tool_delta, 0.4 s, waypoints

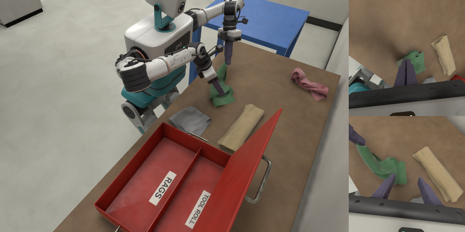R 215 763 829, 50 86 12, 21 2 -98, 71. L 284 762 1019, 7 94 -33, 45 -33 -83, 2. Base. Camera 904, 0 76 65, 100 -1 0

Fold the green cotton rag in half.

R511497510493492509500 L520455524514505485499 B500500500
